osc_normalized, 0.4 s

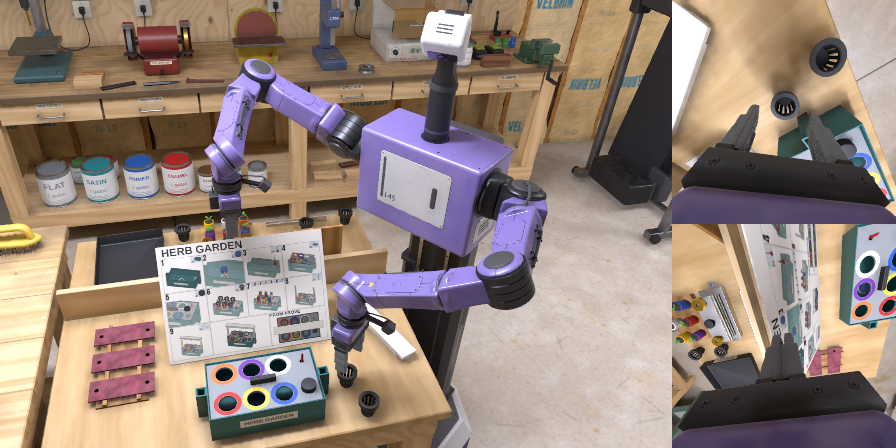R 445 -311 305, 0 1 -100, 59 81 1, 4. L 420 52 98, 0 1 -100, 99 16 0, 67. Base. Camera 1180 574 1152, -64 -49 -59, -63 77 4

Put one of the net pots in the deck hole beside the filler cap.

[-0.095, -0.340, 0.024, 0.013, 0.002, -0.001, 0.05, -0.002, -0.001, -0.006, 0.000, 0.000, 0.000, -0.44, 0.000, 0.000, 0.000]
